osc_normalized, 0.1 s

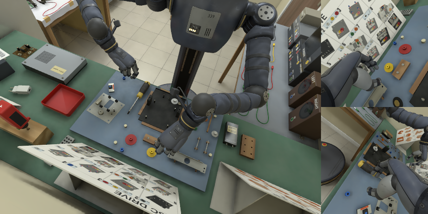R 356 -264 110, 0 0 -100, 14 99 0, 35, tips 15 21 124, 23 72 125, 6 72 125, -10 40 66, -22 39 60. L 631 -14 95, 3 -2 -100, -83 55 -4, 23, tips 15 -28 124, 24 -66 125, 6 -66 125, -10 -40 66, -21 -39 59. Camera 869 -32 708, -54 -6 -84, -26 96 10

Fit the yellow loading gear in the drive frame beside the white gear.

[0.000, 0.000, 0.000, 0.000, 0.000, 0.000, 0.27, 0.000, 0.000, 0.000, 0.000, 0.000, 0.000, 0.000, 0.000, 0.000, 0.000, 0.000, 0.000, 0.000, 0.000, 0.000, 0.023, -0.070, -0.060, 0.000, 0.009, -0.020, 0.52, 0.000, 0.000, 0.000, 0.000, 0.000, 0.000, 0.000, 0.000, 0.000, 0.000, 0.000, 0.000, 0.000, 0.000, 0.000]
